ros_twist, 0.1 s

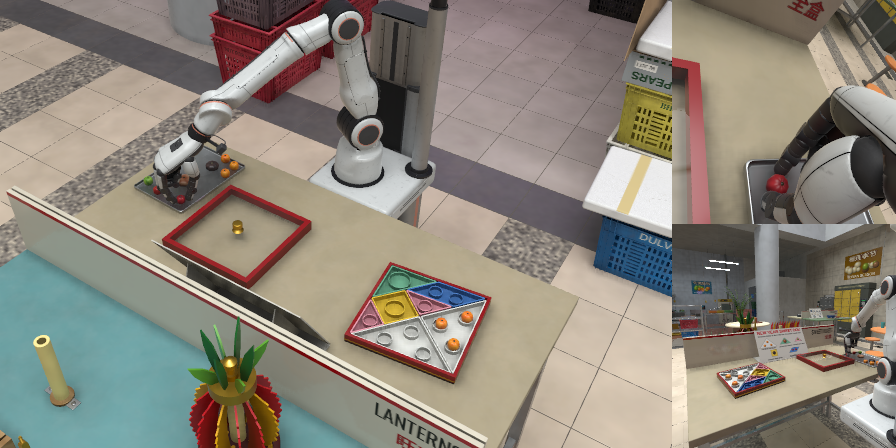R 554 -293 31, 0 0 -100, 81 -58 0, 10, tips 22 42 177, 22 84 178, 9 62 105, -14 57 93, -30 56 84. Base. Camera 1650 963 1348, -63 -41 -66, -56 83 2

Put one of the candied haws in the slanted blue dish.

twist: {linear: {x: 0.002, y: 0.006, z: 0.016}, angular: {x: 0.00, y: 0.00, z: 0.00}}
gripper: {position: 0.000}
thumb: {thumb_x: 0.000, thumb_y: 0.000, thumb_z: 0.000}
index: {index_x: 0.000, index_y: 0.000, index_z: 0.000}
middle: {middle_x: 0.000, middle_y: 0.012, middle_z: -0.006}
ring: {ring_x: 0.000, ring_y: 0.000, ring_z: 0.000}
little: {little_x: 0.000, little_y: 0.000, little_z: 0.000}
cmd_vel: {linear: {x: 0.000, y: 0.000}, angular: {z: 0.00}}
